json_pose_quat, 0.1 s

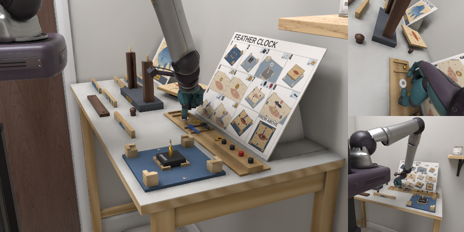R 503 107 16, 1 4 -100, 34 94 4, 21, tips 16 22 107, 17 72 107, 6 44 74, -10 40 66, -22 39 60. Base. Camera 240 -1010 410, 19 93 -32, 98 -20 -2
{"arm": {"position": [0.503, 0.107, 0.016], "rotation": [0.002, 0.173, 0.985, 0.018], "gripper": 0.021, "thumb": [0.016, 0.022, 0.107], "index": [0.017, 0.072, 0.107], "middle": [0.006, 0.044, 0.074], "ring": [-0.010, 0.040, 0.066], "little": [-0.022, 0.039, 0.060]}, "base": [0.000, 0.000, 0.000]}

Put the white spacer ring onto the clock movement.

{"arm": {"position": [0.503, 0.108, 0.006], "rotation": [0.003, 0.173, 0.985, 0.018], "thumb": [0.016, 0.021, 0.107], "middle": [0.006, 0.044, 0.075], "little": [-0.021, 0.039, 0.060]}}
